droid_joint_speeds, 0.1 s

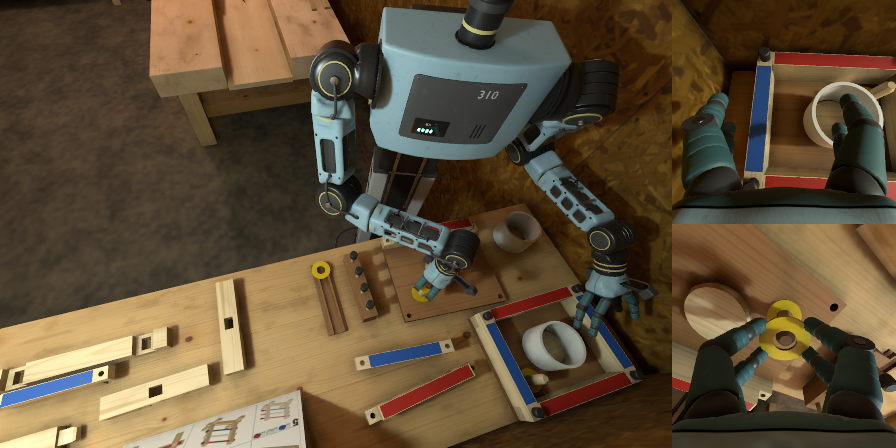R joints 20 0 -64 91 17 -100 104, 308 63 96, 1 -1 -100, 78 -62 1, 36, tips 19 -25 131, 19 28 131, -19 28 131, -19 -26 131. L joints -31 10 32 120 22 -51 92, 379 481 154, 65 28 -71, 39 -92 0, 112, tips 19 66 131, 19 -66 131, -19 -66 131, -19 66 131. Torso joints 837. Base. Camera 615 -203 906, -50 -1 -86, -8 100 4

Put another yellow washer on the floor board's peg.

[-0.05, -0.01, -0.04, -0.32, -0.05, 0.34, -0.06, 0.80, 0.000, 0.000, 0.000, 0.000, 0.000, 0.000, 0.000, 0.000, 0.000, 0.000, 0.000, 0.000, 0.00, 0.00, 0.00, 0.00, 0.00, 0.00, 0.00, 0.00, 0.000, 0.000, 0.000, 0.000, 0.000, 0.000, 0.000, 0.000, 0.000, 0.000, 0.000, 0.000, 0.000, 0.000, 0.000, 0.00]
